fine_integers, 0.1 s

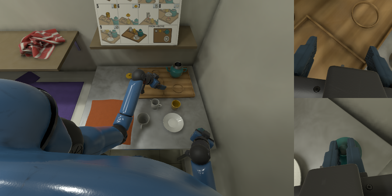R 390 -206 69, 72 -25 -65, -33 -94 0, 16. L 630 112 97, 55 -45 -71, -63 -78 0, 86. Base. Head 19 57. Camera 96 23 738, 51 18 -84, 32 -95 0
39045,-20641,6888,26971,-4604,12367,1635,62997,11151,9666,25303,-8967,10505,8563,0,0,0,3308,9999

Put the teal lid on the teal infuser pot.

40669,-19686,7312,27117,-4264,12432,553,62999,11154,9662,25313,-8942,10534,8563,2,-9,-3,3287,10002
